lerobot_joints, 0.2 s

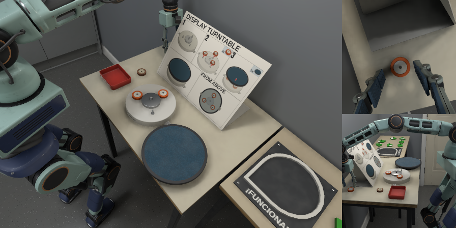R joints 17 77 31 42 137 -72 -61, 693 -127 52, -6 -17 -98, -93 36 0, 61. Torso joints 368. Base. Camera -123 -563 696, 55 27 -79, 52 -85 8
{"j1.pos": 17.1, "j2.pos": 76.8, "j3.pos": 31.0, "j4.pos": 42.0, "j5.pos": 136.9, "j6.pos": -71.9, "j7.pos": -60.6, "grip.pos": 44, "t1.pos": 368.2, "forward.pos": 0.0, "left.pos": 0.0, "turn_left.pos": 0.0}

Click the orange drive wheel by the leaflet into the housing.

{"j1.pos": 17.3, "j2.pos": 78.2, "j3.pos": 30.8, "j4.pos": 42.7, "j5.pos": 136.3, "j6.pos": -69.9, "j7.pos": -59.9, "grip.pos": 44, "t1.pos": 368.3, "forward.pos": -0.1, "left.pos": 0.0, "turn_left.pos": 0.0}
